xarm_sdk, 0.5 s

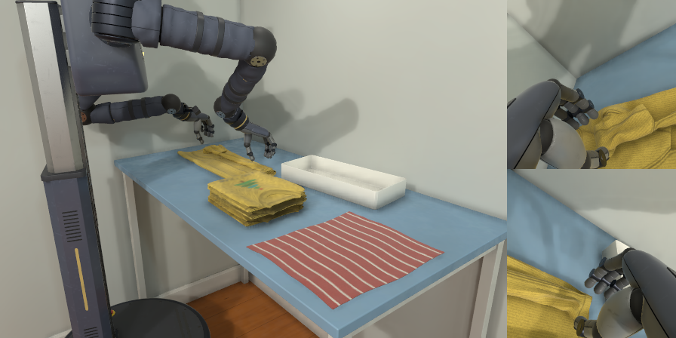R 493 44 70, 11 1 -99, 99 8 11, 38, tips 15 20 124, 21 73 125, 4 73 125, -13 74 122, -28 76 110. L 370 334 85, 25 17 -95, -79 -54 -30, 38, tips 15 -20 124, 21 -73 126, 4 -73 125, -12 -73 122, -28 -75 109. Base. Camera 41 -1197 442, 31 90 -30, 94 -33 -2
right.set_servo_cartesian([493.2, 43.9, 70.1, 173.6, -0.2, 94.7])
right.set_gripper_position(337)
right.move_thumb(14.6, 20.1, 124.1)
right.move_index(21.2, 73.1, 125.3)
right.move_middle(4.0, 73.2, 124.9)
right.move_ring(-12.7, 73.7, 121.7)
right.move_little(-27.8, 75.6, 109.5)
left.set_servo_cartesian([370.3, 334.2, 85.3, -162.3, 0.1, -55.6])
left.set_gripper_position(333)
left.move_thumb(14.7, -20.4, 124.2)
left.move_index(21.1, -72.9, 125.5)
left.move_middle(3.8, -73.2, 125.2)
left.move_ring(-12.2, -73.2, 121.5)
left.move_little(-27.6, -74.8, 109.5)
base.move(0.0, 0.0, 0.0)

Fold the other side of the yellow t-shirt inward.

right.set_servo_cartesian([493.4, 43.9, 69.9, 173.6, -0.2, 94.7])
right.set_gripper_position(336)
right.move_thumb(14.7, 20.4, 124.1)
right.move_index(21.2, 73.2, 125.3)
right.move_middle(4.1, 73.0, 124.8)
right.move_ring(-12.7, 73.6, 121.6)
right.move_little(-27.8, 75.8, 109.5)
left.set_servo_cartesian([402.4, 335.3, 86.1, -167.7, 0.1, -55.8])
left.set_gripper_position(205)
left.move_thumb(15.4, -26.4, 124.2)
left.move_index(21.1, -67.4, 125.5)
left.move_middle(3.8, -66.5, 124.7)
left.move_ring(-12.2, -66.1, 121.5)
left.move_little(-27.7, -68.0, 109.5)
base.move(-0.1, 0.0, 0.0)
